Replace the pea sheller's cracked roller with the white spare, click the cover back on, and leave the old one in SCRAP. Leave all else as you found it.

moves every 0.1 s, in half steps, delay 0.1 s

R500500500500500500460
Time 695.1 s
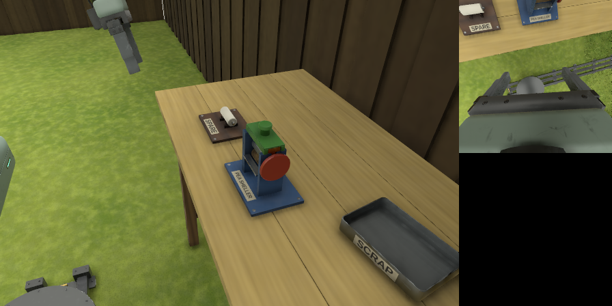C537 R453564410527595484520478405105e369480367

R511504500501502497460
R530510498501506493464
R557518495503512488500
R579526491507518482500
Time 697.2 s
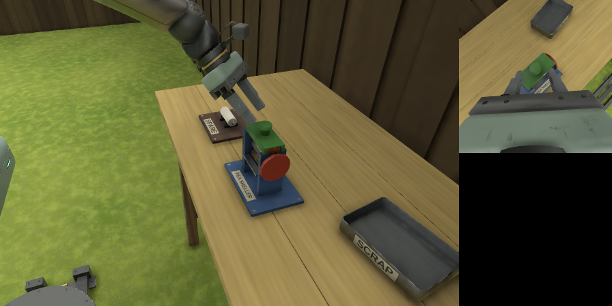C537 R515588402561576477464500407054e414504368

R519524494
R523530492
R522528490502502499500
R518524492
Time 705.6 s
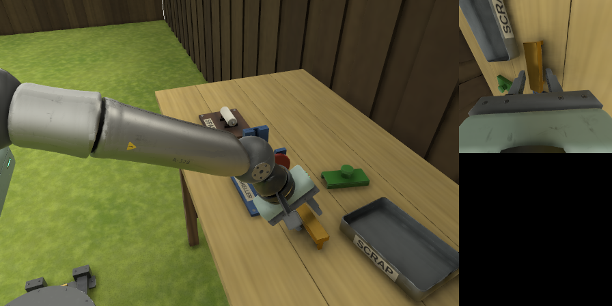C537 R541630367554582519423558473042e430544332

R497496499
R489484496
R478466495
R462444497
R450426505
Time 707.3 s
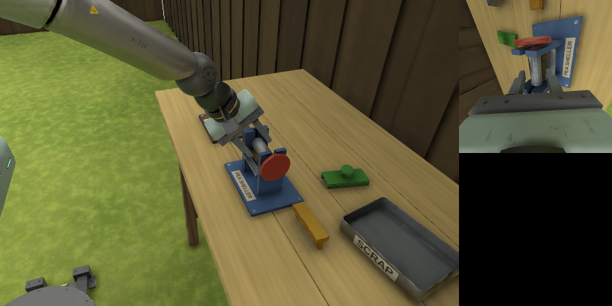C537 R518610401554582519423557473042e420513354

R510512502
R503504501
hold
hold
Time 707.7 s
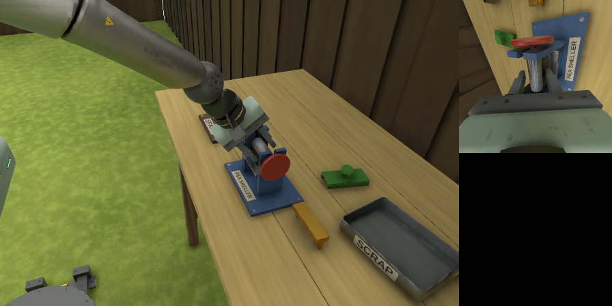C537 R519612402554582519423557473042e421514355

R500500500500500500460
R500500500500500500460
R500500500500500500472
hold
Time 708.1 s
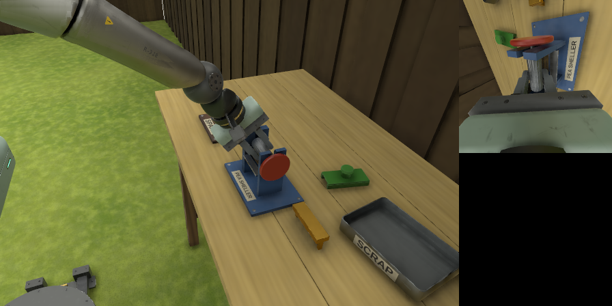C537 R520612402554582519423558473028e421514355

R500498500
R500482500
R500462500
R500442500
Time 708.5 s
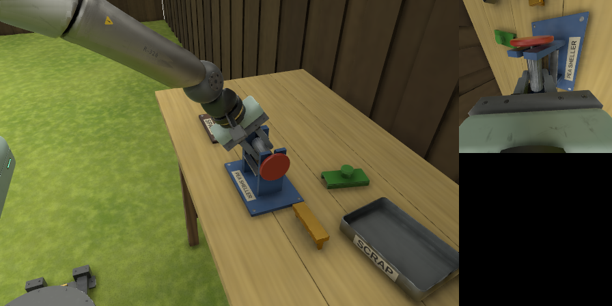C537 R519608402554582519422557473028e420513354

R502434495
R505440478496500502500e484492470
R511450456493500503500
R517472425491500504500
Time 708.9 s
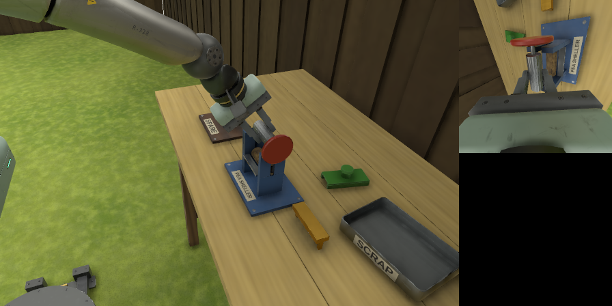C537 R521596397553583516422555472028e416511348

R517494401488500503500
R513518391486500504500
R507538396487502506500
R502556405487502506500
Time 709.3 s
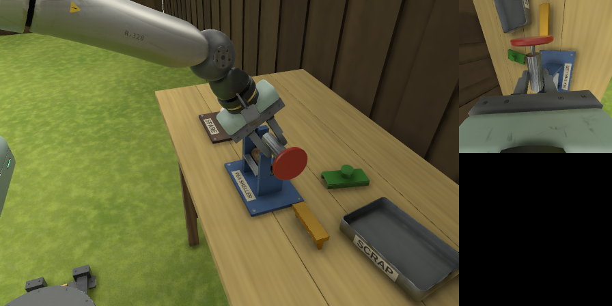C537 R523598377550586509420550468028e416515340

R496572417486500504500
R494586433485500505500
R491596449485502505500e526534499
R494590472488502503500e529534507
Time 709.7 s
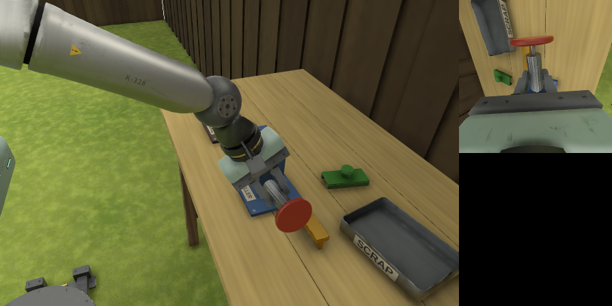C537 R523615360546589500418543463028e420522337

R496576486493500503500e529530516
R498552496495500502500e520520515
R497530499
R498510501
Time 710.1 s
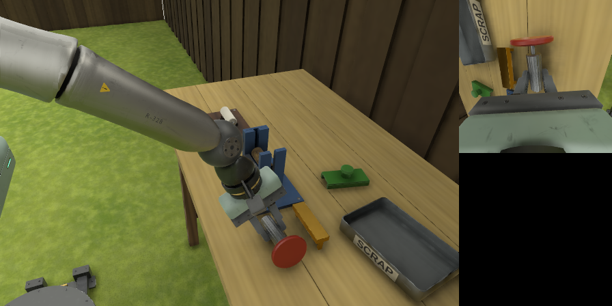C537 R522631357544589495416539462028e425527339

hold
hold
hold
R500500500500500500511
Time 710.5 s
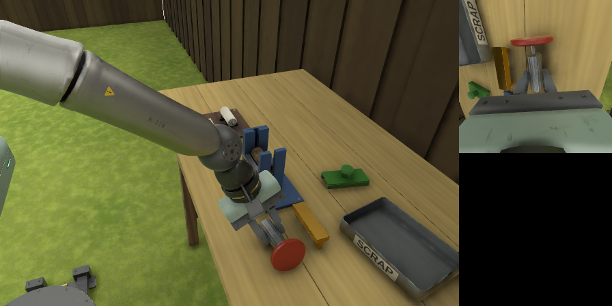C537 R522631357544589495416539462028e425527339

hold
hold
hold
R497498499
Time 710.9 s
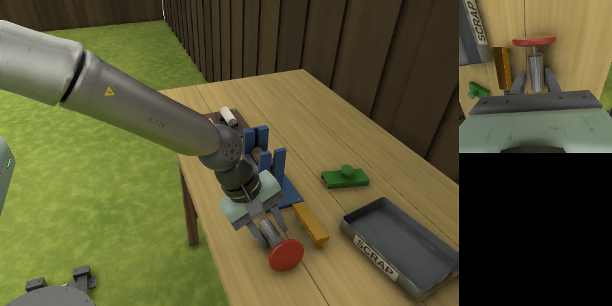C537 R522631357544589495416539462039e425527339

R491486500
R482470504
R464462514501500506500
R448464525500502515500
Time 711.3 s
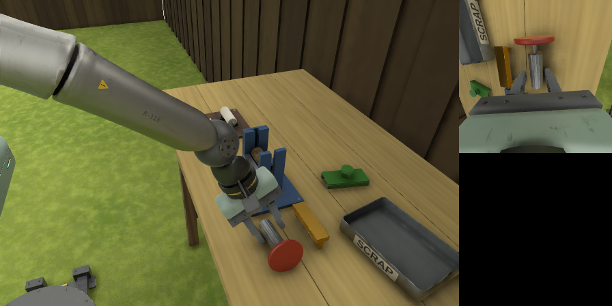C537 R519627358544590495416539462039e421522339

R434464543501502522500
R428462560502502525500
R437462574501504528500
R455466586501502528500
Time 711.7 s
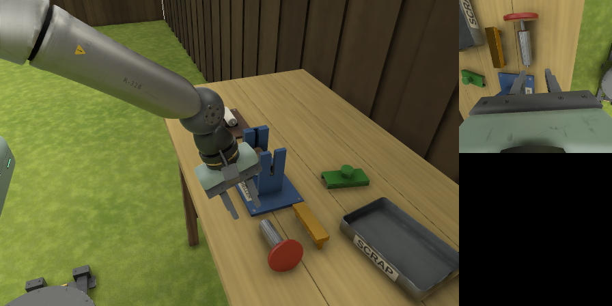C537 R504619369529596495410525464039e417514343

R485468594501502526500e529516535
R515470594501502526500e549540546
R543480588501502526500e564564561
R560488576502502525500
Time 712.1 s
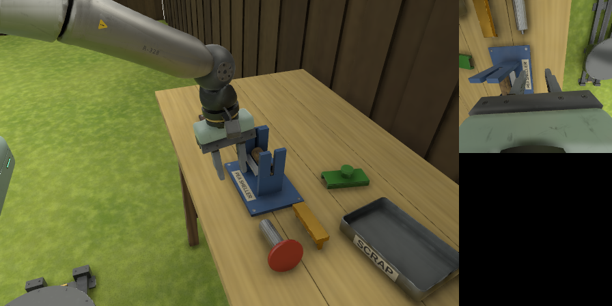C537 R505611391507600495406505465039e426522353

R563496558501502522500
R561504543501502517500
R548514529501502513500
R526528515500502509500
